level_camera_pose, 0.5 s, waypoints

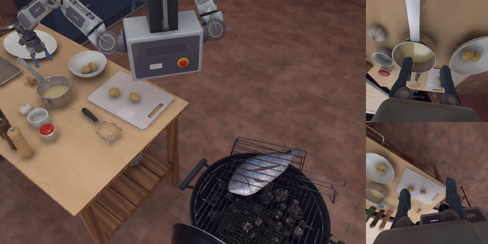R -193 805 1389, 0 100 0, 98 0 21, 72. L -672 978 1213, 18 97 -15, 68 -2 73, 56. Base. Camera 1908, 0 76 65, 100 0 0
R452701597500600500598500521072 L332744553518597485568498573056 B500500500

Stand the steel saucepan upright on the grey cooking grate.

L320754550520597484560500580056
